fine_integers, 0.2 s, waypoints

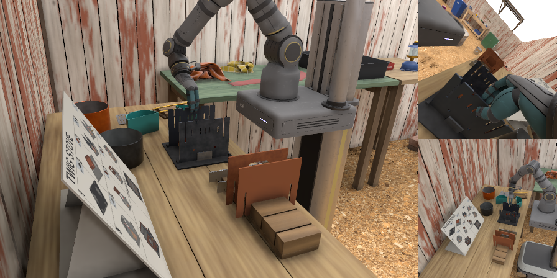R 376 -5 133, -3 17 -98, -1 98 17, 17, tips 13 25 104, 17 55 105, 3 54 105. Base. Camera 717 997 497, -34 -85 -41, -93 36 3
37577,-492,13291,238,-31020,-2727,1727,1255,2464,10402,1725,5464,10503,325,5437,10498,0,0,0

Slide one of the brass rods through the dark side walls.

37570,-554,15763,234,-31015,-2728,1734,1324,2478,10409,1724,5481,10479,327,5446,10495,2,-11,1
